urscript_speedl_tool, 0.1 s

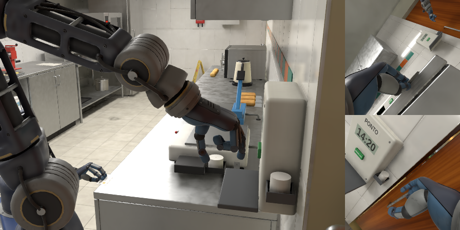R 87 241 578, 15 98 12, 98 -14 -10, 31, tips 13 10 104, 13 69 106, 5 37 62, -8 34 55. L -283 621 1263, 90 37 -22, -36 93 9, 0, tips 12 -34 104, 17 -43 106, 3 -44 104, -11 -42 103. Camera 625, 0 28 96, 100 1 0

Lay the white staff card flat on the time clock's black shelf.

speedl(in_tool([0.000, 0.000, 0.000, 0.00, 0.00, 0.00]), a=5) # right
rq_move(157) # right
set_thumb([0.000, 0.000, 0.000]) # right
set_index([0.000, 0.000, 0.000]) # right
set_middle([0.000, 0.000, 0.000]) # right
set_ring([0.000, 0.000, 0.000]) # right
speedl(in_tool([0.000, -0.120, -0.049, 0.00, 0.00, 0.00]), a=5) # left
rq_move(254) # left
set_thumb([0.000, 0.000, 0.000]) # left
set_index([0.000, 0.000, 0.000]) # left
set_middle([0.000, 0.000, 0.000]) # left
set_ring([0.000, 0.000, 0.000]) # left
